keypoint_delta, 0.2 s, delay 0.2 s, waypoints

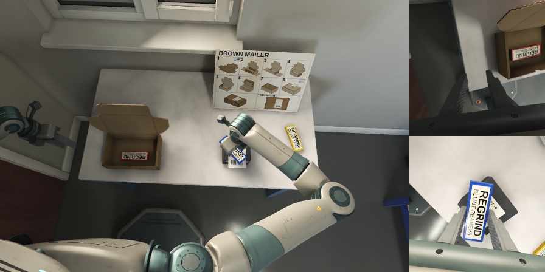R 127 1041 307, 0 100 0, 76 0 65, 45. L -554 1008 316, 24 97 -1, 97 -24 -4, 40. Base. Camera 1969, 0 94 33, 100 0 0

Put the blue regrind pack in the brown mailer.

R432503500511499496490499504 L500500500501500500501500500 B500500501
